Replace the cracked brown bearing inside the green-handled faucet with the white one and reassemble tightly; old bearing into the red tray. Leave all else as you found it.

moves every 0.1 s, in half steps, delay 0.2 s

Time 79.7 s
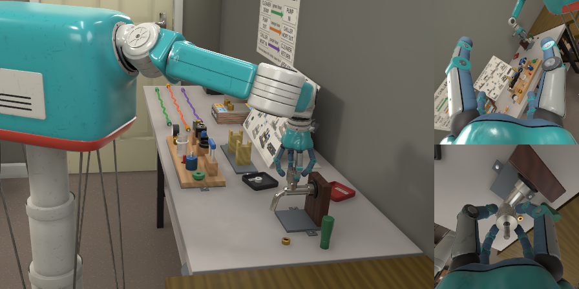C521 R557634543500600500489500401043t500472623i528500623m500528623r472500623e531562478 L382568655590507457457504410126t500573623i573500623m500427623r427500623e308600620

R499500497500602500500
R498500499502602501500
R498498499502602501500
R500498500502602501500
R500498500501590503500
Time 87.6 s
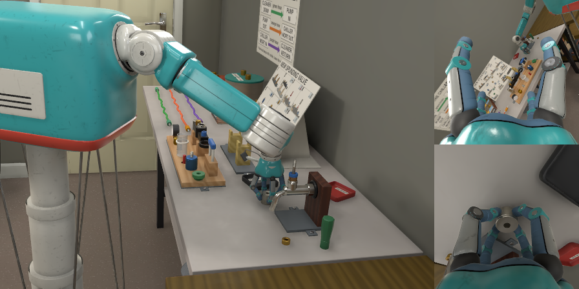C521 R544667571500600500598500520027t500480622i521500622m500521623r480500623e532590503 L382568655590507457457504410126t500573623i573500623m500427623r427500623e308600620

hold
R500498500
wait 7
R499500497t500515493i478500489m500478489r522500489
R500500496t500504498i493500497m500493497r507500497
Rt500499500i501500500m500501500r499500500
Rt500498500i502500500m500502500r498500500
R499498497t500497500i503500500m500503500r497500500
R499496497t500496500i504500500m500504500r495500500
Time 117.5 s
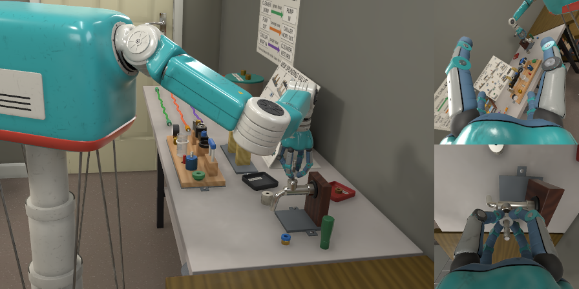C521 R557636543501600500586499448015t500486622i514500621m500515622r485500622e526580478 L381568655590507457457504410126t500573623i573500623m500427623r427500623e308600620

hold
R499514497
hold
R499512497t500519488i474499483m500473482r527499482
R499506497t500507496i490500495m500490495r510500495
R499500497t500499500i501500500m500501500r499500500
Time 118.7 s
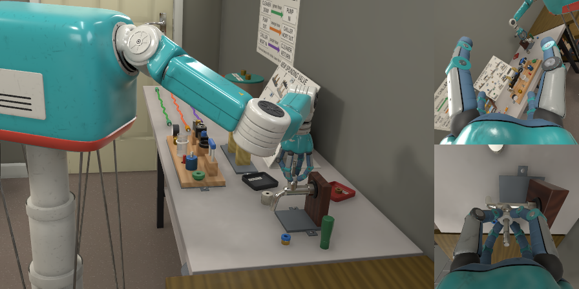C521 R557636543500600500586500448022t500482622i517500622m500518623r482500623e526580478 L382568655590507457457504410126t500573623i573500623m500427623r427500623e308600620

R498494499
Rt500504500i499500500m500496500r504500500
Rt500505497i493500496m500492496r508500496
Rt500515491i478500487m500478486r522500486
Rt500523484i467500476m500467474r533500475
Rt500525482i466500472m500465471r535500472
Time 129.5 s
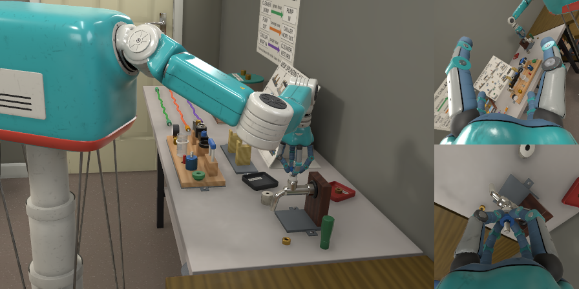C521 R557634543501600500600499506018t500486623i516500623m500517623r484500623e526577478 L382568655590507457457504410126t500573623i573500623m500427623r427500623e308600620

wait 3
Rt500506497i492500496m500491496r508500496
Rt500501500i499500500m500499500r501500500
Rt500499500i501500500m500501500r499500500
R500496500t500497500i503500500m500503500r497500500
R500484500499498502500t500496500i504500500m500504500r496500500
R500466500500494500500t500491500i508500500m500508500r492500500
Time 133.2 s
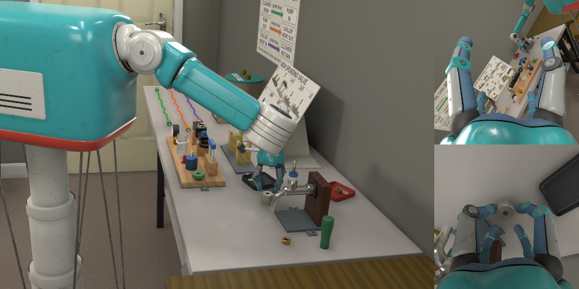C521 R544658571500600500585500552044t500471624i529500623m500529623r471500623e533589502 L382568655590507457457504410126t500573623i573500623m500427623r427500623e308600620

R502528497
R499522497
R499516497
hold
hold
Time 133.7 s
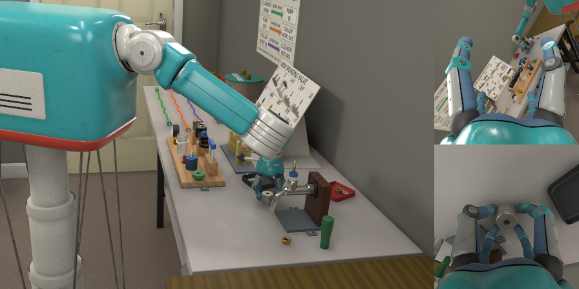C521 R544667570500600500585500552044t500471624i529500623m500529623r471500623e531592503 L382568655590507457457504410126t500573623i573500623m500427623r427500623e308600620

hold
Rt500506500i495500500m500494500r505500500
hold
Rt500506500i495500500
Rt500506500i495500500m500494500r505500500
Rt500506500i495500500m500494500r505500500
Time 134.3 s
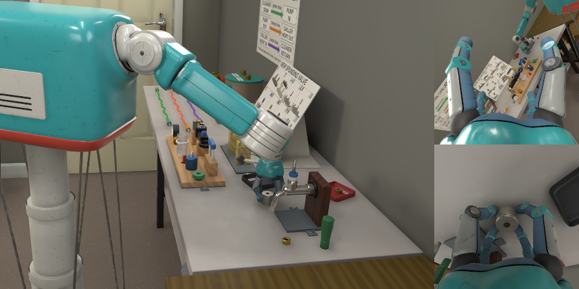C521 R544667570500600500585500552035t500476624i525500623m500525623r475500623e531592503 L382568655590507457457504410126t500573623i573500623m500427623r427500623e308600620

Rt500501499i497500500m500499499
Rt500507497i493500497m500491496r506500497
Rt500516492i480500490m500477489r519500491
Rt500524486i469500480m500467480r530500481
R500498500t500526484i467500478m500465477r532500479
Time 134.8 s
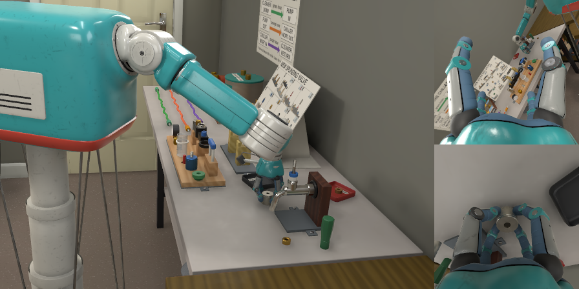C521 R544667570500600500585500552030t500479624i522500623m500523623r478500623e531592503 L382568655590507457457504410126t500573623i573500623m500427623r427500623e308600620

Rt500525485i468500479
Rr531500480
Rm500466478
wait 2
R498486499500498500500
R499474497499496497500
R500456496503490490500e506480483
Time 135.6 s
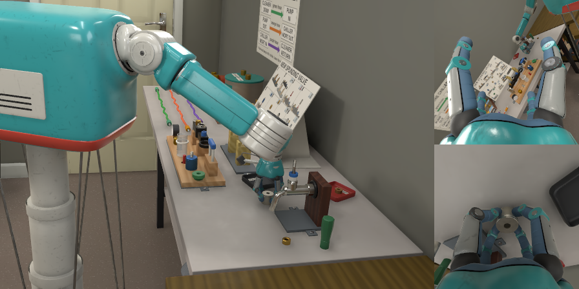C521 R544667570500600500585500552028t500480623i521500622m500522623r479500622e531591503 L382568655590507457457504410126t500573623i573500623m500427623r427500623e308600620

R501442494506484483500e508468472
R504430486507482476500e510454464
R505426480508482472500e509446459
R507426474508482472500e506440455
R510422468507482474500e504434455
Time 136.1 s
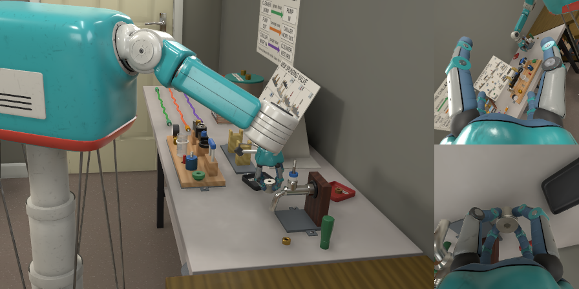C521 R546653568514599505577486562028t500480623i521500622m500522623r479500622e533581495 L382568655590507457457504410126t500573623i573500623m500427623r427500623e308600620

R514420462502482480500e500426453
R518420455498480487500e494424452
R521422450493480496500e488428451
R523426446491480504500e480448453
R526434446487482513500
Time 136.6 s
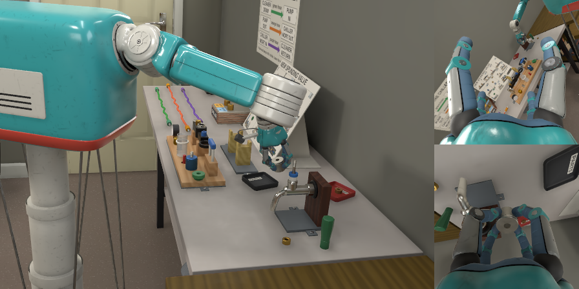C521 R550632559530594512560471574028t500480623i521500622m500522623r479500622e533562481 L382568655590507457457504410126t500573623i573500623m500427623r427500623e308600620

R525446447487484522500
R521460457486486527500
R518474466486488527500e502500504
R513488478490492524500e505518510
R508500486493498519500e505518510
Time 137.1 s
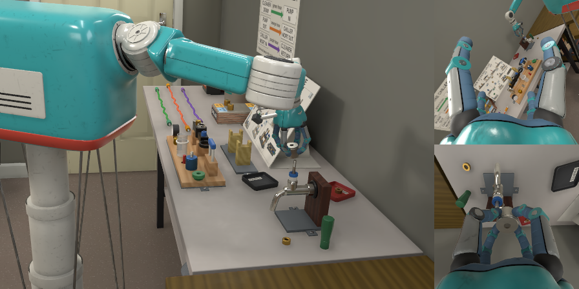C521 R556617544509600503551493586028t500480623i521500622m500522623r479500622e529556475 L382568655590507457457504410126t500573623i573500623m500427623r427500623e308600620

Re505504510
R501500498499500502500
hold
hold
hold
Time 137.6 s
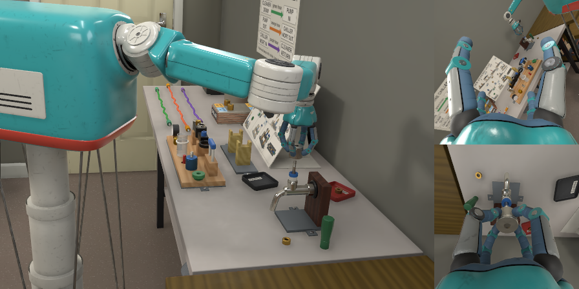C521 R557617543500600500550500587028t500481623i521500622m500522623r479500622e530558476 L382568655590507457457504410126t500573623i573500623m500427623r427500623e308600620

R498506499
R497514498
R498520496500502500500
R499524497
R500532500
R500538500
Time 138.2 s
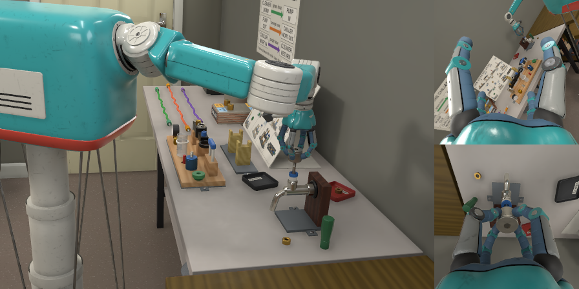C521 R557621542500600500551500586028t500481623i521500622m500522623r479500622e530559476 L382568655590507457457504410126t500573623i573500623m500427623r427500623e308600620

R501540498
R501540498
R498532499
R498520499500504500500
R500508500500524500500
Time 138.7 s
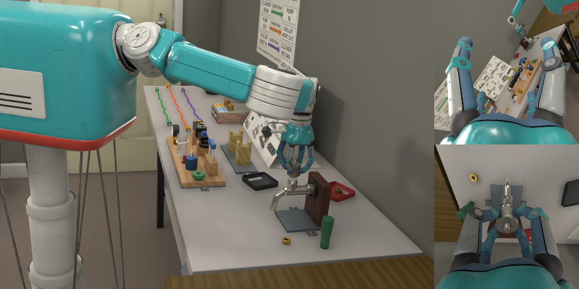C521 R557633543500600500551500586028t500481623i521500622m500522623r479500622e530562478 L382568655590507457457504410126t500573623i573500623m500427623r427500623e308600620

R500502500500550500500
R500500500502576501500
R500500500502594501500
R500500500501602503500
R500500500499604502500
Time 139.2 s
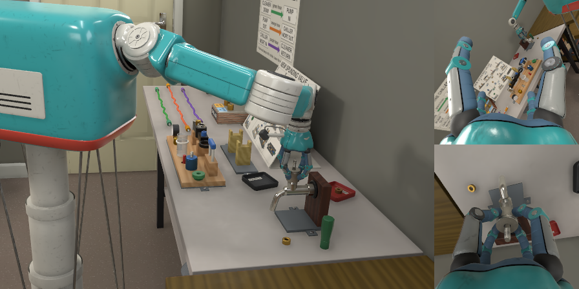C521 R557634543500600500587500549028t500481623i521500622m500522623r479500622e530565478 L382568655590507457457504410126t500573623i573500623m500427623r427500623e308600620

R500500500500602500500e493530500
R501500498502604501500
R501500498502604501500
R501500498500604500500
R501500498500604500500
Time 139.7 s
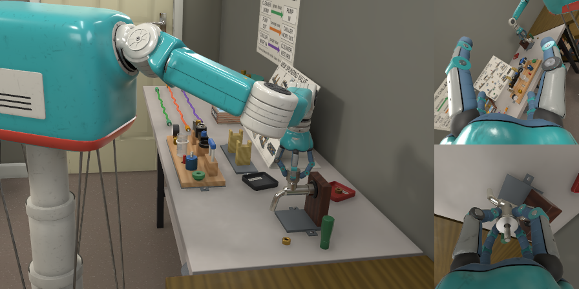C521 R557634543500600500590500457028t500480623i521500622m500521623r479500622e528572477 L382568655590507457457504410126t500573623i573500623m500427623r427500623e308600620

R501500498502604501500e489534503
R501500498501604503500
R501500498501602503500
R499500497502602501500e486536503
R499500497502602501500
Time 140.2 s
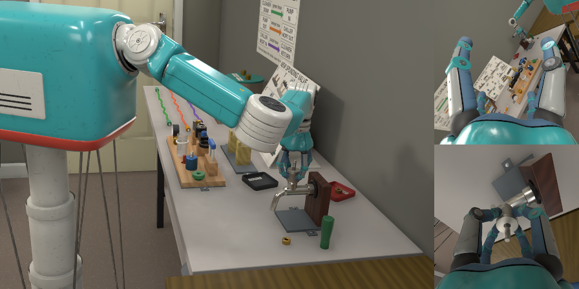C521 R557635543500600500525500403027t500480623i521500622m500521623r479500622e526580478 L382568655590507457457504410126t500573623i573500623m500427623r427500623e308600620

R499500497502602501500
R499500497499604502500
R499500497499604502500e492518505
R499500497502602501500
R498500496502602501500e497504498
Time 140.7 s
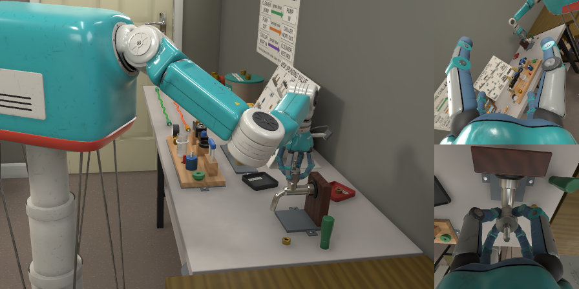C521 R557635543500600500435500424027t500480623i521500622m500521623r479500622e523587480 L382568655590507457457504410126t500573623i573500623m500427623r427500623e308600620

R498500496502602501500
R498500499501600503500e499498497
R497500498501602503500e501494498
R497500498500602500500e501494498
R498500499500602500500e498504499
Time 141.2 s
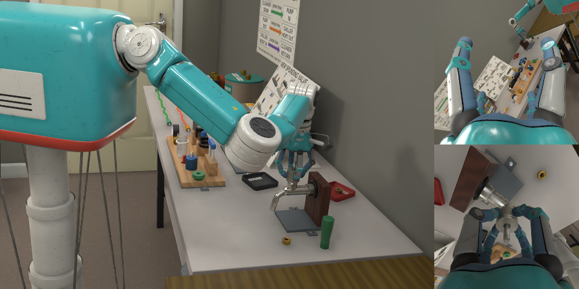C521 R557635543500600500400500509027t500480623i521500622m500521623r479500622e523588480 L382568655590507457457504410126t500573623i573500623m500427623r427500623e308600620

R498500499502602501500e500500500
R498500499502602501500e497504501
R498500499502602501500e498500499
R497500501502600501500
R497500501502586501500i469501481r531501480
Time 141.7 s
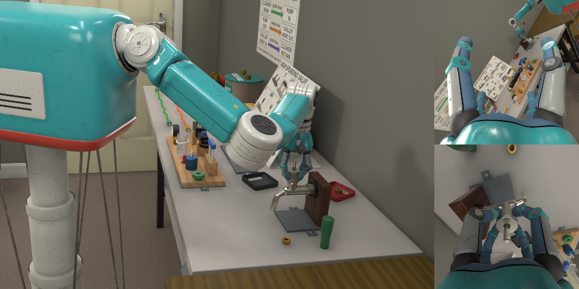C521 R557635543500600500450500587027t500480623i521500622m500521623r479500622e522588480 L382568655590507457457504410126t500573623i573500623m500427623r427500623e308600620

R498500499502566501500
R498500499502538501500
hold
hold
R500498500500500500500
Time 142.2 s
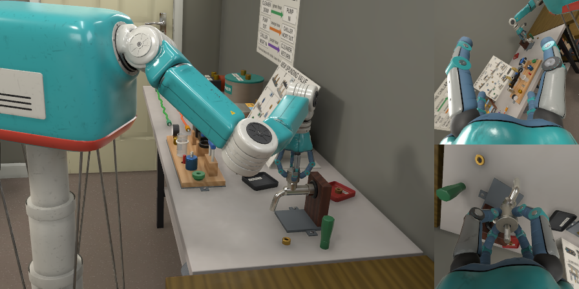C521 R557635543500600500508500600027t500481623i520500622m500521623r479500622e520592482 L382568655590507457457504410126t500573623i573500623m500427623r427500623e308600620

hold
hold
hold
R500498500500500500500
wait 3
Rt500523487i470501482m500467479r530501481
R500500500500498500500t500512495i484500493m500483492r516500493
Rt500499500i499500500m500500501r500500501
Rt500498500i501500500m500501500r499500500
R498502499500494500500t500498500i502500500m500502500r498500500
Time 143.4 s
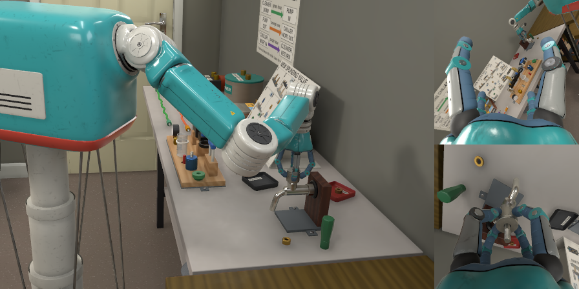C521 R557635543500600500508500600028t500480623i521500622m500522623r479500622e521592482 L382568655590507457457504410126t500573623i573500623m500427623r427500623e308600620

R498502499500472500500t500497499i503500499m500503499r497500499
R500500500500446500500t500494500i506500500m500505500r494500500
R500498500499420497500i505500500r494500500
R500498500499404497500i503500501r497500501
R499496497500396500500
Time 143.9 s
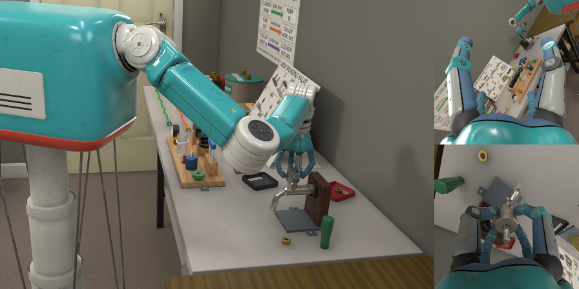C521 R557635543500600500479500598039t500474623i526500622m500526623r474500623e522588480 L382568655590507457457504410126t500573623i573500623m500427623r427500623e308600620

R499496497500392500500
R500498500498392499500
R500498500499392497500
R498498499500392500500
R498496499500394500500
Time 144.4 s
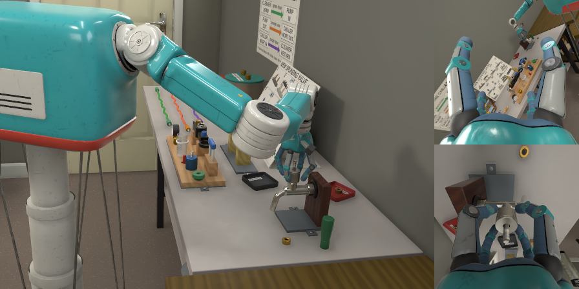C521 R557635543500600500403500526043t500472623i528500623m500528623r472500623e526578478 L382568655590507457457504410126t500573623i573500623m500427623r427500623e308600620

R501496498501394498500
R501498498499392497500
R500498500499394497500
R498498499500392500500e506480501
R498496499500392500500
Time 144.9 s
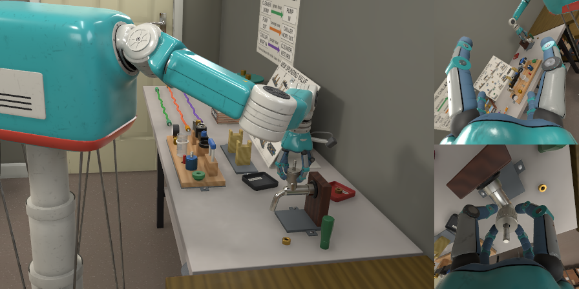C521 R557635543500600500420500440043t500472623i528500623m500528623r472500623e529569478 L382568655590507457457504410126t500573623i573500623m500427623r427500623e308600620

R501496498499392497500
R501498498498394499500
R500498500500392500500
R498498499500394500500
R498496499499394497500
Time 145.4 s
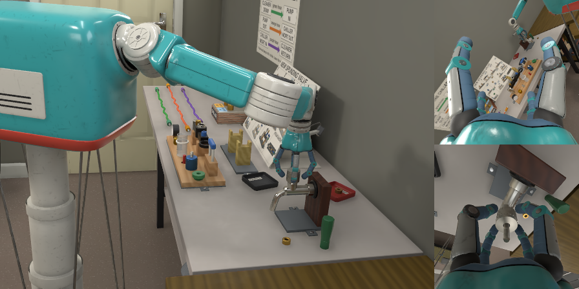C521 R557635543500600500508500400043t500472623i528500623m500528623r472500623e531563478 L382568655590507457457504410126t500573623i573500623m500427623r427500623e308600620

R500496500501392498500
R501498498500392500500
R501498498498392499500
R500496500499394497500
R498496499500392500500
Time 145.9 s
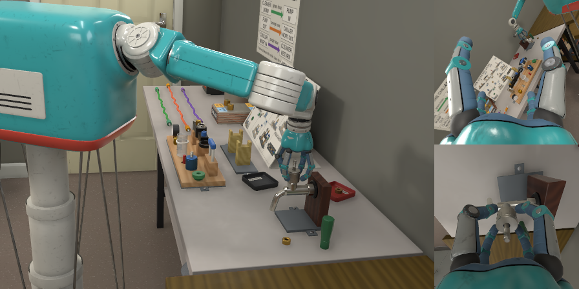C521 R557635543500600500593500463043t500472623i528500623m500528623r472500623e532558479 L382568655590507457457504410126t500573623i573500623m500427623r427500623e308600620

R498498499500390500500
R500498500498392499500
R501498498499394497500
R499498497500410500500
R498496499500432500500
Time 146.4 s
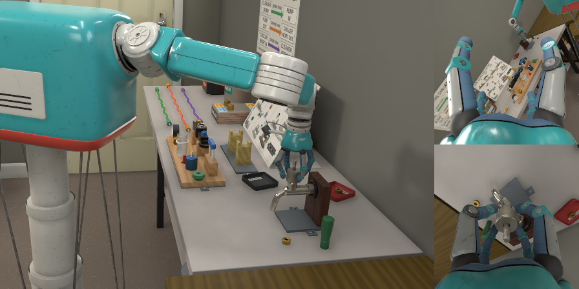C521 R557635543500600500581500559043t500472623i528500623m500528623r472500623e533554480 L382568655590507457457504410126t500573623i573500623m500427623r427500623e308600620

R500498500500462500500
R500498500500488500500
R501498498500498500500
hold
hold
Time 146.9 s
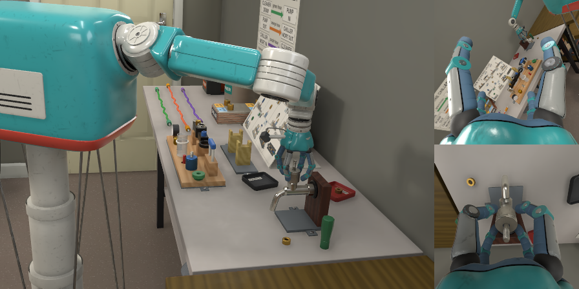C521 R557634543500600500558500582043t500472623i528500623m500528623r472500623e533553481 L382568655590507457457504410126t500573623i573500623m500427623r427500623e308600620

R498498499t500505500i496500500m500495500r505500500
Ri495500500r506500500
Rt500506500i495500500m500495500r506500500
Rt500506500i495500500m500494500r506500500
Rt500503500i495500500m500495500r503500500
Rt500500499i495500500m500499500r501500500
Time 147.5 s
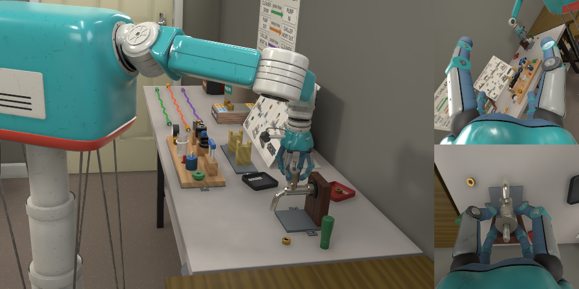C521 R557635543500600500558500581033t500477624i523500623m500524623r477500624e533553481 L382568655590507457457504410126t500573623i573500623m500427623r427500623e308600620

Rt500510495i487500494m500486494r515500493
R500498500500506500500t500519490i476500486m500475486r527500485
R501498498500528500500t500520491i476500486m500474486r527500485
R501496498500554500500t500518491m500476486
R500496500500580500500
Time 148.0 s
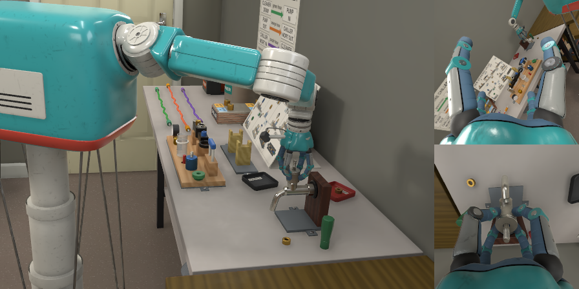C521 R557635543500600500569500572028t500479623i521500623m500521623r479500623e533554481 L382568655590507457457504410126t500573623i573500623m500427623r427500623e308600620

R500498500502598501500
R498496499502606501500m500476487
R499496497500608500500
R500496500500608500500
R498496499502608501500
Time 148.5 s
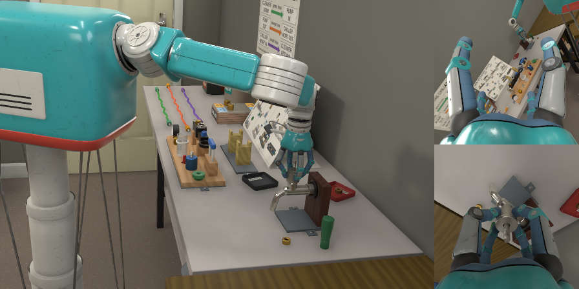C521 R557635543500600500600500497028t500479623i521500623m500521623r479500623e532557480 L382568655590507457457504410126t500573623i573500623m500427623r427500623e308600620

R499496497502610501500
R498496499502608501500
R498496499500608500500t500519491i475500486m500474486r527500485
R498496499502610501500t500518491i476500487m500476487r525500486e493526496
R498496499502610501500
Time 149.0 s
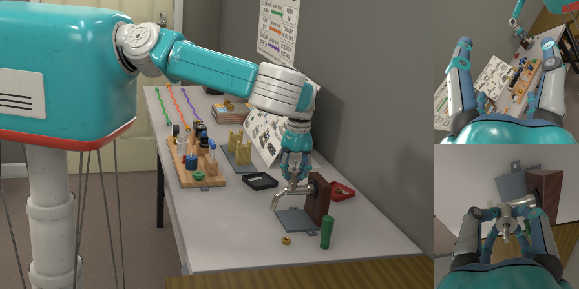C521 R557635543500600500551500414028t500479623i520500623m500521623r479500623e531561479 L382568655590507457457504410126t500573623i573500623m500427623r427500623e308600620

R498496499502610501500t500519491i475500486m500474486r527500485
R498496499502608501500t500518491i476500487m499476487r525500486
R498496499502608501500
R498496499499608502500
R498496499499610502500
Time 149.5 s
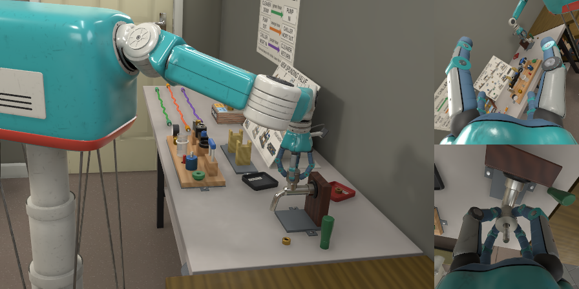C521 R557635543500600500453500412028t500479623i520500623m500521623r479500623e529568477 L382568655590507457457504410126t500573623i573500623m500427623r427500623e308600620

R498498499502608501500t500520489i473500484m499473484r528500483
R498496499502608501500t500518491i476499487m499476487r525499486
R498496499502610501500m499476487e488536500
R500496500500610500500t500520489i473499484m499473484r528499483
R500496500500608500500t500518491i476499487m499476487r525499486
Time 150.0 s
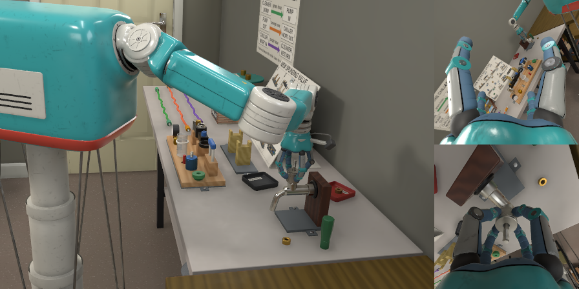C521 R557635543500600500400500494028t500479623i520500623m500521623r479500623e527575477 L382568655590507457457504410126t500573623i573500623m500427623r427500623e308600620

R500496500502608501500m499476487r525499486
R500496500502608501500t500519490i475499485m499474486r527499485
R500496500502610501500t500518491i476499486m499476487r525499486
R500496500502608501500m499476487r525499486
R500496500502606501500i476499487m499476487r525499486
